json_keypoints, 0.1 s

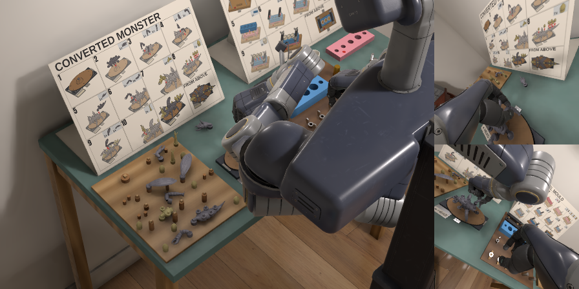R 317 -273 136, 0 0 -100, 100 0 0, 6, tips 15 32 125, 15 62 126, 6 44 74, -10 40 66, -21 39 60. L 483 -118 71, 9 3 -100, -51 -86 -8, 0, tips 15 -37 125, 16 -59 126, 7 -44 67, -10 -42 60, -21 -40 54. Base. Camera -402 787 1345, 50 -46 -73, -66 -75 1
{"right": {"points": [317.2, -273.7, 255.7, 304.2, -273.2, 135.7, 330.3, -273.3, 135.7], "thumb": [15.1, 31.9, 124.7], "index": [15.3, 62.0, 125.8], "middle": [6.3, 44.1, 74.2], "ring": [-9.5, 40.5, 65.8], "little": [-21.5, 39.0, 59.7]}, "left": {"points": [471.7, -121.7, 190.1, 477.5, -126.1, 69.9, 487.7, -108.9, 71.4], "thumb": [15.2, -36.9, 124.5], "index": [15.7, -58.5, 125.5], "middle": [6.8, -43.6, 67.0], "ring": [-9.7, -42.0, 59.8], "little": [-21.2, -40.4, 54.0]}, "base": [0.0, 0.0, 0.000]}

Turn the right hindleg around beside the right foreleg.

{"right": {"points": [317.2, -273.5, 255.7, 304.2, -273.2, 135.7, 330.4, -273.2, 135.7], "thumb": [15.0, 32.0, 124.7], "index": [15.1, 62.0, 125.7], "middle": [6.2, 44.1, 74.3], "ring": [-9.5, 40.5, 65.1], "little": [-21.3, 38.9, 59.7]}, "left": {"points": [471.8, -122.1, 189.4, 477.8, -126.4, 69.2, 487.9, -109.2, 70.7], "thumb": [16.1, -41.2, 123.4], "index": [16.8, -54.0, 124.6], "middle": [6.8, -43.6, 67.1], "ring": [-9.8, -42.0, 60.0], "little": [-20.8, -40.4, 54.0]}, "base": [0.0, -0.1, 0.000]}
